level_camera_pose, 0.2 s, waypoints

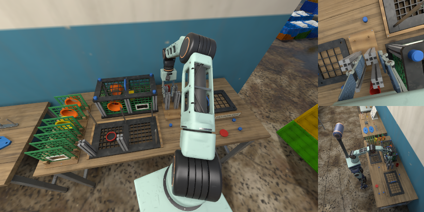R 66 637 650, 3 98 -17, -99 0 -16, 44. Base. Head -20 50. Camera 817, 0 77 64, 100 0 0
R516659412503598483401500484044 B500500500 E500500

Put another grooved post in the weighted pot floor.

R516661412503599483401500484044
